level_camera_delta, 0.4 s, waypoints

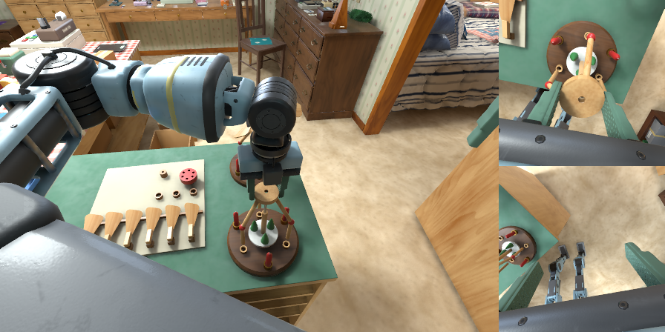R 384 208 239, 0 100 0, 93 0 -38, 110. L 36 395 308, 0 100 1, 99 0 12, 53. Base. Camera 616, 0 71 70, 100 0 0

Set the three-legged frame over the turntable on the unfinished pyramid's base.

R500500500 L500504500500500500490 B500500500
